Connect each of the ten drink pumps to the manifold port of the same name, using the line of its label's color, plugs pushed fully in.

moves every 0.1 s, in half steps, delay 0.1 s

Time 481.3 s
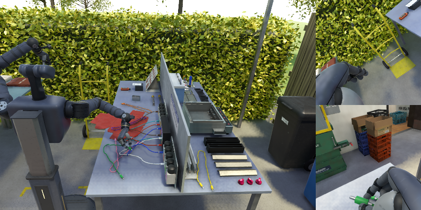C527 R460725532552573455435500424001t517536624i516558625m506545563r490543556l478542551e385688617 L283624647500600500507500400096t515512623i521394624m504394625r487393622l472396602e225616584

R530464570498472500500e465448514
R529472576498470500500e467426517
R529478578500470498500t503529486i506471485e471418513
R529480578500468498500t501521492i504478491m500501499r500501499e476416508
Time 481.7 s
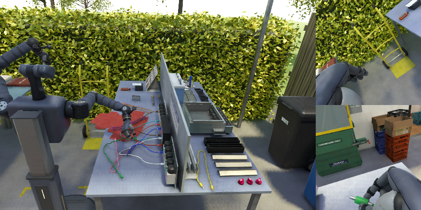C527 R467717549561572467453500412001t517536624i516558625m506545563r490543556l478542551e378676620 L283624647500600500507500400096t515512623i521394624m504394625r487393622l472396602e225616584

R529482578500468500500t500514495i502485495e481420505
R529488578500470502500e490428500
R531502577500470502500e507438497
R536520573501472504500i503484494m500499501e521450498
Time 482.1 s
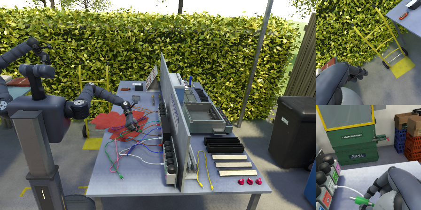C527 R474714567567572483475499403002t516536624i516559626m506546562r490544555l478542550e374658621 L283624647500600500507500400096t515512623i521394624m504394625r487393622l472396602e225615584

R537538567503476509500e533474500
R536550561503478509500e526512502
R539558554501480508500t502516495i503482493e524548504
R542560548501482508500t501514495i502484493e526560504
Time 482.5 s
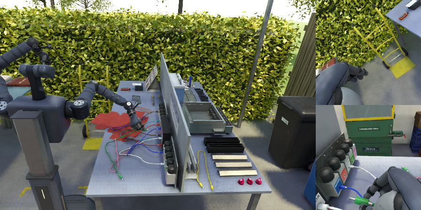C527 R482723582564576496494500400001t516536624i516559626m506545562r490544555l478542550e379654621 L283624647500600500507500400096t515512623i521394624m504394625r487393622l472396602e225615584

R546560540501484508500t502518494i503481492e543550499
R549564531501488506500t502522491i504478490e549544496
R551568519501492504500t503525490i505475489e554544493
R547572508t503528487i505472486
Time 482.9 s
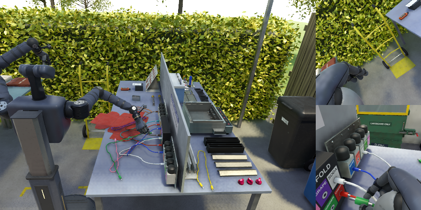C527 R492737591561580502504499400001t516535624i516558625m506545563r490544555l478542550e387666621 L283624647500600500507500400096t515512623i521394624m504394625r487393622l472396602e225616584

R535576500t504531485i506470484
R524576492500502498500t504532484i506468483
R528554493
R535530496502502498500
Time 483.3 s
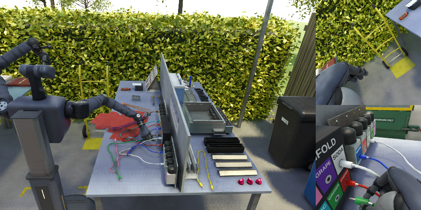C527 R500754591561579502504499400000t516536624i517558625m506545563r490544555l478542550e397680618 L283624647500600500507500400096t515512623i521394624m504394625r487393622l472396602e225616584

R525512498t503530486i505470484e519524487
R508502499500500500500t502522491i503477490m500501499e503512494
Rt502515495i502483494
hold
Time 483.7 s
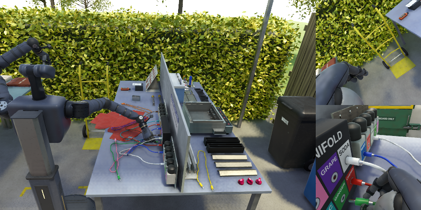C527 R504757591561579502503500400000t514537624i518559626m506545562r490544555l478542550e401686615 L283624647500600500507500400096t515512623i521394624m504394625r487393622l472396602e225615584

hold
Rm500500501
hold
Re492516497
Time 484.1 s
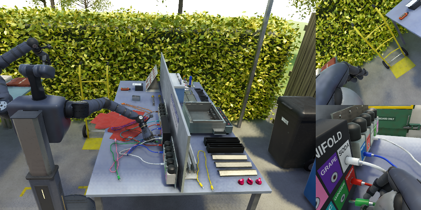C527 R504756591561579502503500400001t513535624i516558626m506546562r490544555l478542550e401686615 L283624647500600500507500400096t515512623i521394624m504394625r487393622l472396602e225615584

R500500500e484544489
Re477560482
R500500500e478566476
Re481568470
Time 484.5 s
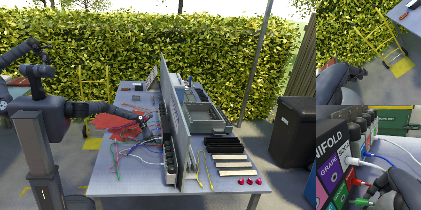C527 R504756591561579502503500400002t513535624i516558626m506546562r490544555l478542550e398694613 L283624647500600500507500400096t515512623i521394624m504394625r487393622l472396602e225616584

Re486568463
Re491568456
Rt504520493i503480492e496568451
Rt503517495i502483494e503566446
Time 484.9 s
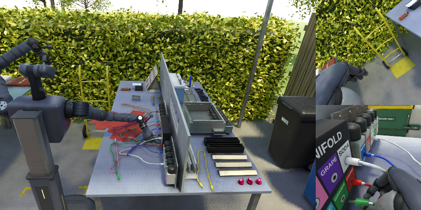C527 R504756591561579502503500400001t513535624i516558626m506546562r490544555l478542550e395709605 L283624647500600500507500400096t515512623i521394624m504394625r487393622l472396602e225615584

Re510560441
Re517556438
R502500500i503482493e524552433
Rt504521492i504479491e530544430
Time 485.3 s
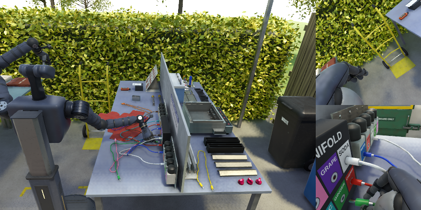C527 R504756591561579501503500400001t513535624i516558626m506546562r490544555l478542550e397723592 L283624647500600500507500400096t515512623i521394624m504394625r487393622l472396602e225616584

Rt505525490i505475489e535536429
Rt505528488i505473487e541530428
R500500500t505531486i505470485e542522434
Rt506535483i507466481e525510460
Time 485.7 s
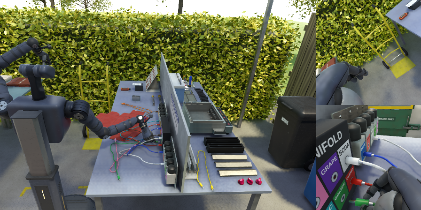C527 R504756591561579501503499400001t513536624i516558626m506546563r490544555l478542550e405731576 L283624647500600500507500400096t515512623i521394624m504394625r487393622l472396602e225616584

hold
Rt506529487i505471486
Rt505521492i503479491m500500499
Rt505517494i503482493
